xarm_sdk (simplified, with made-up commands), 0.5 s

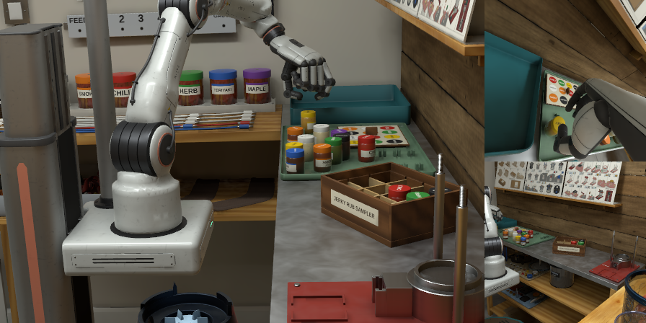R 424 539 94, 5 -4 -100, 90 -43 7, 20, tips 24 37 155, 24 96 157, 9 62 105, -14 57 94, -30 55 84. Base. Camera 410 -1591 509, -8 96 -26, 100 7 -4
arm.set_servo_cartesian([423.7, 539.2, 93.5, 176.2, 0.7, 64.4])
arm.set_gripper_position(127)
arm.move_thumb(24.1, 37.1, 154.5)
arm.move_index(23.8, 95.9, 156.9)
arm.move_middle(9.0, 61.7, 105.2)
arm.move_ring(-14.0, 57.5, 93.8)
arm.move_little(-30.2, 55.2, 84.2)
base.move(0.0, 0.0, 0.0)

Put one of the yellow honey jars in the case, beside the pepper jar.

arm.set_servo_cartesian([423.9, 539.5, 89.0, 176.4, 0.5, 64.6])
arm.move_thumb(24.0, 37.1, 155.0)
arm.move_index(23.6, 95.6, 156.9)
arm.move_middle(9.0, 61.7, 105.4)
arm.move_ring(-14.0, 57.5, 93.0)
arm.move_little(-29.8, 55.1, 84.2)
base.move(-0.1, 0.0, 0.0)
